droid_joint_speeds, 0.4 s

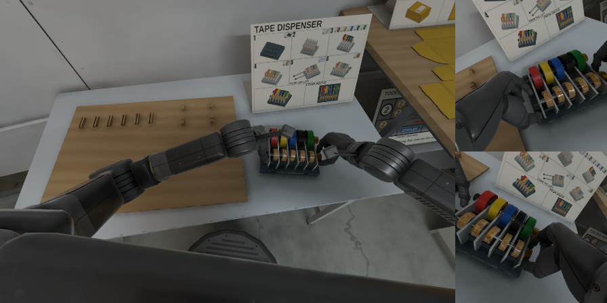R joints 27 63 -50 122 31 -56 59, 414 -242 64, 1 14 -99, 100 6 2, 13, tips 14 28 124, 17 66 125, 7 45 63, -10 42 56, -22 42 50. L joints 38 15 -63 109 16 -83 81, 406 -67 71, -9 -38 -92, -99 -5 12, 25, tips 15 -19 125, 15 -75 126, 7 -44 70, -10 -40 63, -22 -40 57. Torso joints 297. Base. Head 7 58. Camera 77 7 622, 50 7 -87, 12 -99 -1

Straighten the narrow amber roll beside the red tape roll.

[0.03, 0.04, 0.02, 0.04, 0.06, -0.03, -0.01, 0.67, 0.002, -0.034, 0.001, -0.003, 0.031, 0.001, 0.000, -0.003, 0.015, 0.000, -0.001, 0.016, -0.001, -0.003, 0.011, 0.06, 0.04, 0.01, 0.06, 0.07, -0.05, 0.02, 0.66, 0.000, -0.004, 0.000, 0.001, 0.005, -0.001, -0.002, -0.001, 0.009, 0.000, 0.000, 0.004, 0.000, 0.000, 0.004, 0.001, 0.000, 0.000, 0.000, 0.00, 0.00]
